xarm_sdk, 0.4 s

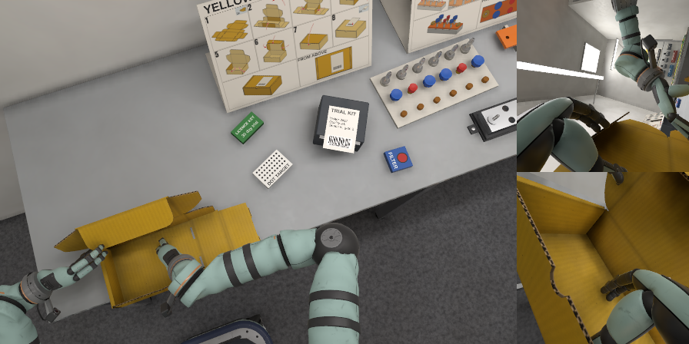R 427 -49 868, -6 1 -100, 94 35 -5, 72, tips 13 -4 105, 18 82 105, 3 80 106. L 482 81 1001, 45 -79 -42, 25 56 -79, 53, tips 9 -5 104, 19 -67 106, 3 -74 105. Base. Camera 281 -213 1932, 26 -9 -96, -34 -94 0
right.set_servo_cartesian([426.6, -49.2, 868.0, -176.9, -1.7, 110.2])
right.set_gripper_position(762)
right.move_thumb(12.6, -3.7, 104.6)
right.move_index(18.2, 81.9, 105.2)
right.move_middle(3.5, 80.4, 105.9)
left.set_servo_cartesian([482.2, 80.5, 1000.8, -117.7, 26.5, -163.9])
left.set_gripper_position(559)
left.move_thumb(9.3, -4.7, 104.5)
left.move_index(19.3, -66.6, 105.5)
left.move_middle(3.1, -74.0, 105.4)
base.move(0.0, 0.0, 0.0)

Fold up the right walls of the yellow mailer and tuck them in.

right.set_servo_cartesian([424.4, -50.6, 852.0, -173.4, -2.4, 109.9])
right.set_gripper_position(811)
right.move_thumb(13.1, -3.1, 104.6)
right.move_index(18.3, 81.9, 105.2)
right.move_middle(2.5, 89.5, 107.9)
left.set_servo_cartesian([456.8, 129.6, 1013.0, -117.2, 18.2, -160.9])
left.set_gripper_position(509)
left.move_thumb(12.1, -7.8, 104.8)
left.move_index(18.3, -70.4, 105.5)
left.move_middle(4.2, -68.5, 105.4)
base.move(0.0, 0.1, 0.0)
